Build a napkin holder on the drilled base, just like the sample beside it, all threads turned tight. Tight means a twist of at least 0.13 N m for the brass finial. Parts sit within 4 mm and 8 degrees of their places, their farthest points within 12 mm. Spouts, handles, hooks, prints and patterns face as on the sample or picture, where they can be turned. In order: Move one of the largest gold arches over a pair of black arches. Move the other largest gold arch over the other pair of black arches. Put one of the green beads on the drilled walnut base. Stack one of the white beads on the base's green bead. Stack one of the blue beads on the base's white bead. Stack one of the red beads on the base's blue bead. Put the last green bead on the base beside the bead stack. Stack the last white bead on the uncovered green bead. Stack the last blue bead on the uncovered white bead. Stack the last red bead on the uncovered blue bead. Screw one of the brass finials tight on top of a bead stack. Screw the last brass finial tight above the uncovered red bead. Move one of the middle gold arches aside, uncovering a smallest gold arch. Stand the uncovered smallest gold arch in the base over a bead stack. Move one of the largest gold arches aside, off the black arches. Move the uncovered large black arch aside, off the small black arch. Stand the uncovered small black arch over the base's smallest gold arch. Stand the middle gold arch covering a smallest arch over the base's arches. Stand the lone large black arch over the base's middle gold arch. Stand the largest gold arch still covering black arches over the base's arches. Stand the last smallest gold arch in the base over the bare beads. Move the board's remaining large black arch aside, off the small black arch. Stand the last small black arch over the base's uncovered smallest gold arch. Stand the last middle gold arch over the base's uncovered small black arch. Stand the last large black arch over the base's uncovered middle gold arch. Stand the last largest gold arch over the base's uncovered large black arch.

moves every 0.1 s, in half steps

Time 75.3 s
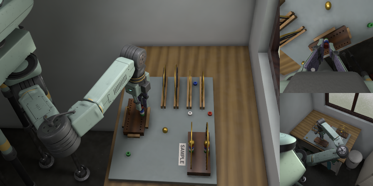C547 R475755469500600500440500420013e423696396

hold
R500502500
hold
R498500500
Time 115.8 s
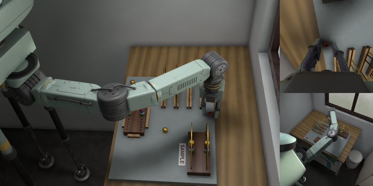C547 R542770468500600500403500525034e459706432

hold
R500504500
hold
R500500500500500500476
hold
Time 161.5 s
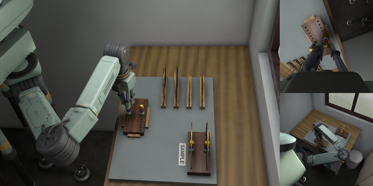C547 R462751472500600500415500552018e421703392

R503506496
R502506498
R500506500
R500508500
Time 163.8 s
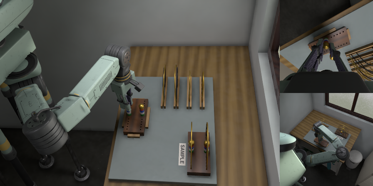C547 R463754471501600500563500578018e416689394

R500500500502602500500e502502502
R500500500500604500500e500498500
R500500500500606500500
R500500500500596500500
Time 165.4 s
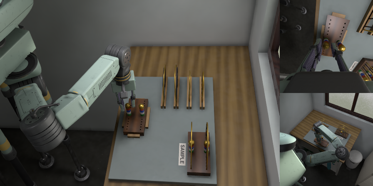C547 R463754471501600500600499507028e415687394

R500500502500392500500e514548488
R500500502500390500500
R500502500500388500500
R500500500498388500500
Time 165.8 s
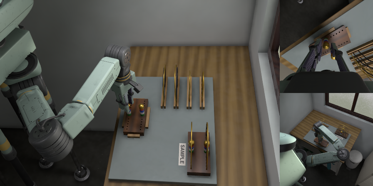C547 R463754471501600500554499584028e418697392

R500500500498390500500e515542497
R500500500500392500500
R500500500500390500500
R498500500498388500500e506514501
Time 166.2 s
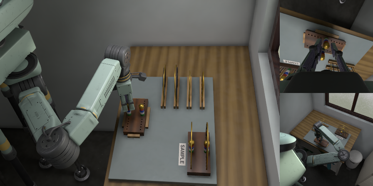C547 R463754471501600501474500596028e421706392

R498500500498390500500e500500500
R500500500500390502500
R500500500500388502500e500496500
R500500500500388500500e498494500
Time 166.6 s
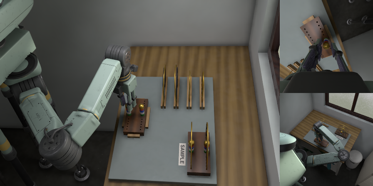C547 R463754471500600500417500555028e421706392

R498500500500388500500e500502500
R500502500500388500500e498496500
R502500498500390500500
R500498498500390500500e500496502
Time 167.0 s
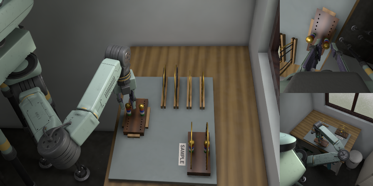C547 R463754471500600500407500464028e421707392

R500500500500390500500e498494500
R500500500498388500500
R500500500500388500500e498496500
R502502500500390500500e496490499
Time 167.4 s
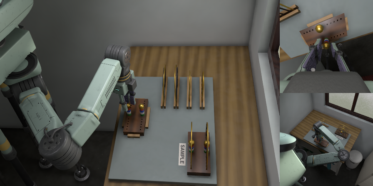C547 R463754471500600500454500411028e421706392

R500500500500390500500e502506500
R500500500500390500500e498496500
R500500500500390500500
R500500500498390500500
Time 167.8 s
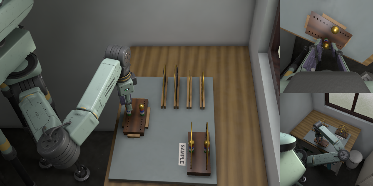C547 R463754471500600500543500410028e421706392

R502500500498394500500
R500500500500436500500
R500500500500478500500
hold
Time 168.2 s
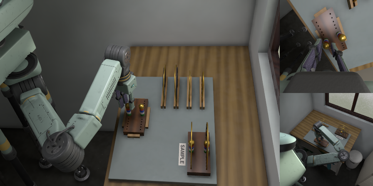C547 R463754471501600500581499442028e423711392

R500500500500500500485
hold
hold
hold
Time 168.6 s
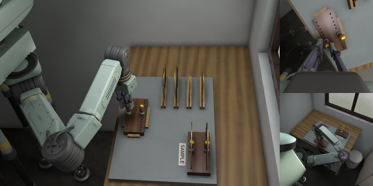C547 R463754471501600500582499442019e423711392

hold
hold
hold
R500500500500500500492
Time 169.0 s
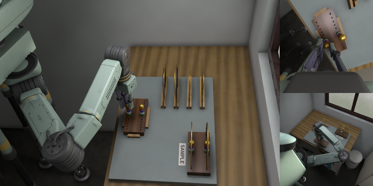C547 R463754471501600500581499442018e423711392

R500500500500508500500
R500500500500546500500
R500500500500588500500
R500500500500606500500
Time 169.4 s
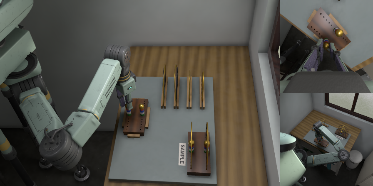C547 R463754471501600499549499413018e422708392

R500500500500610500500
R500500500500612500500
R500500500502612500500e485456503
R500500500502612500500
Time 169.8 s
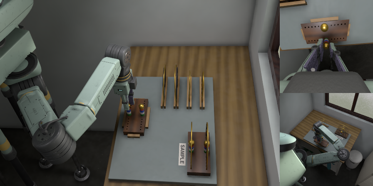C547 R463754471500600499468499405018e419699392

R500500500500612498500
R500500500500610498500
R500500500500610498500
R500500500500610498500e491480502
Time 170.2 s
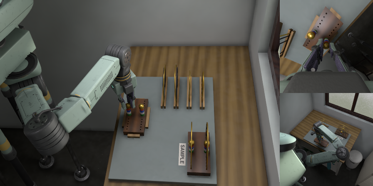C547 R463754471500600499409500459018e416690394

R500500500500608498500e496496499
R500500500500612498500e498504498
R500500500500610498500e498502498
R500502500500610498500e496492501
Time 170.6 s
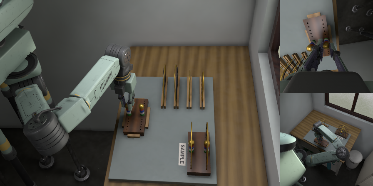C547 R463754471500600500409500540018e416689394

R500502500500610500500e498498500
R500502500500612500500e498498500
R500502500500610498500e500504498
R500502500500610498500e500502500
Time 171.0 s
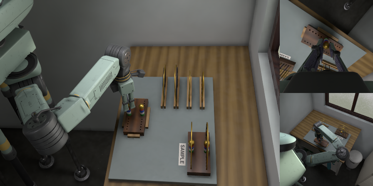C547 R463754471501600500469500595018e416689394

R500502500500612500500e502506498
R500502500500608500500
R500500500500610500500e500500500
R500500500500610500500e502500502
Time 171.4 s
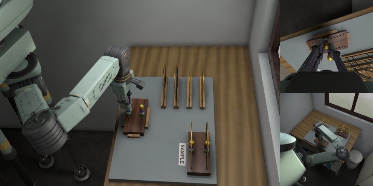C547 R463754471501600500540499591018e415689394

R500500500500608500500e504506501
R500500500500612500500e502498502
R500500500500612500500e502500500
R500500500500612500500e502496502
